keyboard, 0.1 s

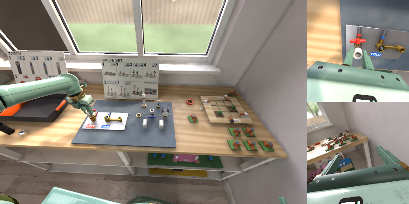R 553 565 -7, 37 7 93, 93 3 -37, 110. L -380 492 401, 0 100 0, 99 0 -17, 25. Camera 596, 0 71 70, 100 0 0

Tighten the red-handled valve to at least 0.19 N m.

L> x10
